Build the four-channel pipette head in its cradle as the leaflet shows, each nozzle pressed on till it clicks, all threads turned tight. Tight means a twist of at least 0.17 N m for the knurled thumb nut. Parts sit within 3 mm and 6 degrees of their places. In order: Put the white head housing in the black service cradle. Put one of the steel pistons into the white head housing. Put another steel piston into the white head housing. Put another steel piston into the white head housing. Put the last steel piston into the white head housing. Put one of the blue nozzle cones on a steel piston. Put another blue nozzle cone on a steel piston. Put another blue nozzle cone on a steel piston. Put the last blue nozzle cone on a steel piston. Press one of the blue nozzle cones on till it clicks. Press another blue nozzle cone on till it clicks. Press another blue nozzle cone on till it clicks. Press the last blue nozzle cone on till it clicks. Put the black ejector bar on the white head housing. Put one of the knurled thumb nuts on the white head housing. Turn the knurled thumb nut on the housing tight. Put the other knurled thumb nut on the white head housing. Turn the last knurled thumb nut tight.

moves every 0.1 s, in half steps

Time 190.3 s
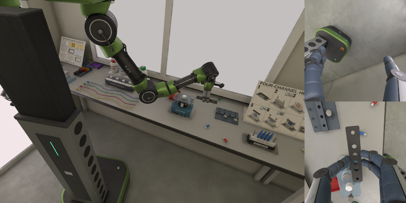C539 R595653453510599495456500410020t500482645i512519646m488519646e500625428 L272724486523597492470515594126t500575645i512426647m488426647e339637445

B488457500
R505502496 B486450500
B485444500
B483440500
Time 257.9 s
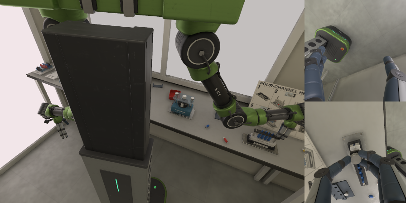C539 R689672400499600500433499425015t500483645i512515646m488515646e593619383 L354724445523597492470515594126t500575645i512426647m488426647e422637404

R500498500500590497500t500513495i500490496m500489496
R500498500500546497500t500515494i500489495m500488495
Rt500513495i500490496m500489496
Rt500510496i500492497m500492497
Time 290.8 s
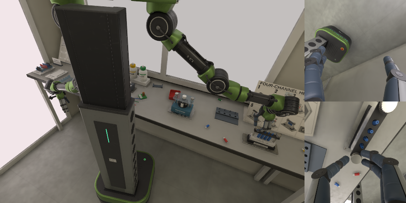C539 R664671413500600500512500401026t500478645i512521646m488521646e585600421 L331723509523597492470515594126t500575645i512426647m488426647e398637468

R498496499500498500500
hold
R498498499
Rt500503500i500497500m500496500
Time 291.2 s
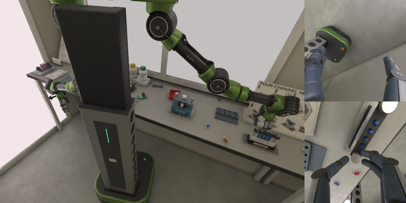C539 R664671413500600500512500401026t500478645i512521646m488521646e585600421 L330724509523597492470515594126t500575645i512426647m488426647e398637468

R498500499500502500500i500496500m500495500
R498500499500504500500t500504500
R498498499498506499500t500504500i500496500m500495500
R497498500498506499500i500496501m500501500
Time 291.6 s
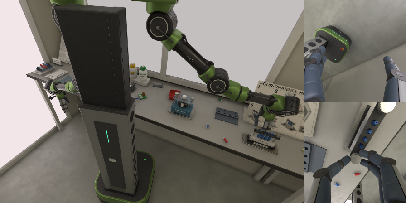C539 R664671413500600500510500400019t500481645i512517646m488517647e585600421 L331723509523597492470515594126t500575645i512426647m488426647e398637468

R497498500500506500500t500499501m500501500
R497500500500512500500t500502499i500499499m500496499
R498500499500548500500t500508497i500494497m500491498
R498500499500590500500t500509496m500491497
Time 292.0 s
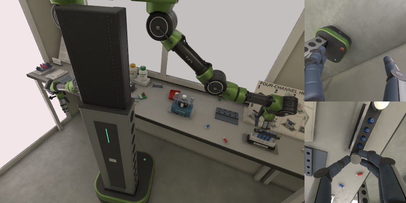C539 R664671413500600499493499400016t500482645i512515646m488516647e583603422 L331723509523597492470515594126t500575645i512426647m488426647e398637468

R498498499500620500500t500510496i500494497m500492497
R498498499501632498500t500511496i500493498m500491497
R500498500501634498500t500512495i500492497m500490496
R500498500500636497500t500514495i500490497m500488496
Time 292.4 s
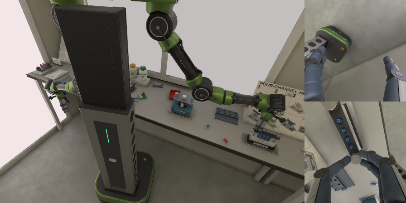C539 R665671413499600500425499434015t500483644i512515646m488516646e571616426 L330724509523597492470515594126t500575645i512426647m488426647e398637468

R498498499498634499500i500490496
R498498499500626497500
R500498500500588497500
R500498500500546497500
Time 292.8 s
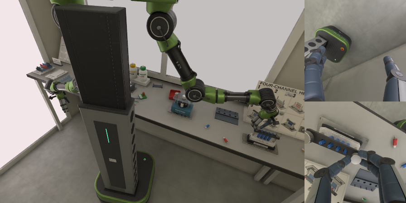C539 R665671413499600501400500495015t500483644i512515646m488516646e564622431 L330724509523597492470515594126t500575645i512426647m488426647e398637468

hold
hold
hold
R498496499498498499500t500510496i500493498m500491497
R497496500500488500500t500503499i500497499m500497499
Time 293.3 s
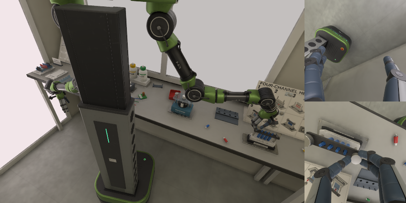C539 R665671412500600500400500498015t500483644i512515646m488516647e563622432 L330724509523597492470515594126t500575645i512426647m488426647e398637468

R497496500500450500500t500499500i500501500m500501500
R497498500500408500500t500498500i500502500m500502500
R497498500500378500500t500497500i500503500m500504500
R499496502501366498500m500503500
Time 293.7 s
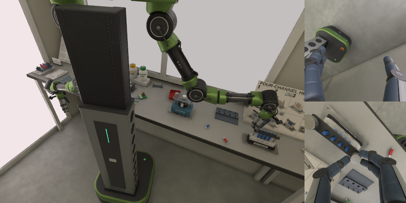C539 R664671413499600499411499455021t500480645i512518646m488518647e566620429 L330724509523597492470515594126t500575645i512426647m488426647e398637468

R500496500501364498500
R500498500501362498500i500502500m500502500
R497498500501364498500i500502500
R497496500502370501500t500499500i500502500
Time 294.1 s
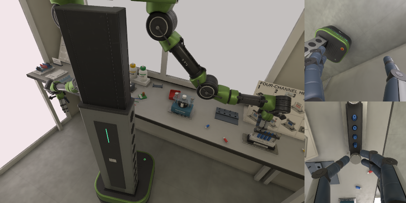C539 R664671413500600499472499404024t500479645i512519646m488521647e578609423 L330724509523597492470515594126t500575645i512426647m488426647e398637468

R496496502502410501500
R496494502502454501500
Ri500501501
hold
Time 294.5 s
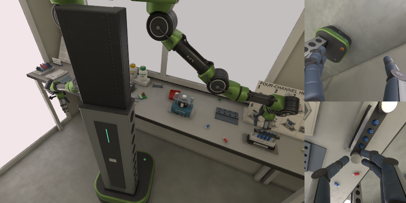C539 R664671413500600500512500401026t500478645i512521646m488521647e585600421 L331723509523597492470515594126t500575645i512426647m488426647e398637468

R498498499
R498498499500500500500
hold
Rt500503501i500495500m500496500
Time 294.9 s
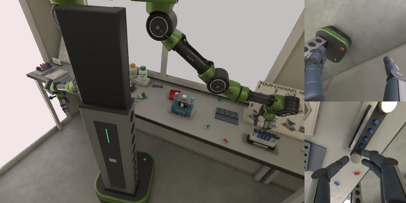C539 R664671413500600500512500401026t500478645i512521647m488521647e585600421 L330724509523597492470515594126t500575645i512426647m488426647e398637468

R498500499500502500500t500504501i500494500m500495500
R498500499500504500500i500494500m500495500
R498500499500506500500t500505500i500494500m500495500
Rt500502499i500498499m500499499
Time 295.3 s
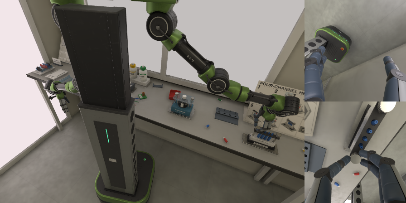C539 R664671413500600500510500401018t500481646i512516647m488517647e585600421 L330723509523597492470515594126t500575645i512426647m488426647e398637468

R497498500498506499500t500507497i500494497m500495498
R497500500498512499500t500513494i500490495m500491496
R500500500500550500500t500517493i500487495m500488496
R500498500500590500500m500488496
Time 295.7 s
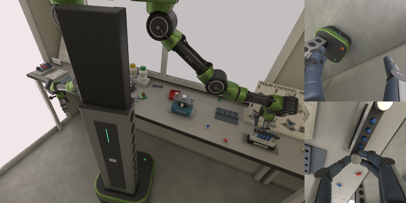C539 R664671413500600499500499400015t500483645i512515646m488516646e583603422 L331723509523597492470515594126t500575645i512426647m488426647e398637468

R498498499501622498500t500515494
R498498499500632497500
R498498499501634498500
R499498502501634498500
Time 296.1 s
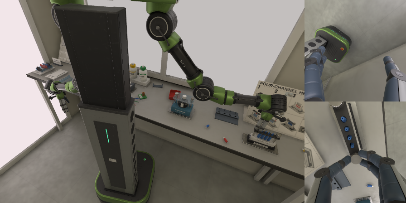C539 R664671413499600499432499427015t500483645i512515646m488516646e571616426 L330723509523597492470515594126t500575645i512426647m488426647e398637468

R500498500501634498500
R500498500498626499500
R500496500498588499500
R500496500497546498500
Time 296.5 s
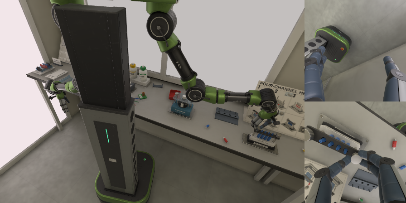C539 R665671413499600501400499492015t500483645i512515646m488516646e564622432 L330724509523597492470515594126t500575645i512426647m488426647e398637468

hold
hold
hold
hold
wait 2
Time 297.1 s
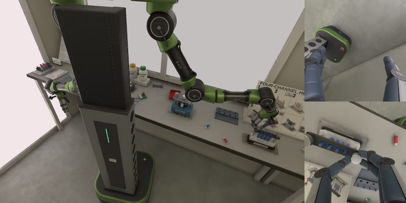C539 R665671413500600499400500498015t500483645i512515646m488516646e564622432 L330724509523597492470515594126t500575645i512426647m488426647e398637468

R498496499
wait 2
R498496499501498498500t500507497i500494498m500494498
R497494500501488498500t500499500i500499500m500499500
R496496499500450500500t500499500i500501500m500501500
R494496501500408500500t500498500i500503500m500503500
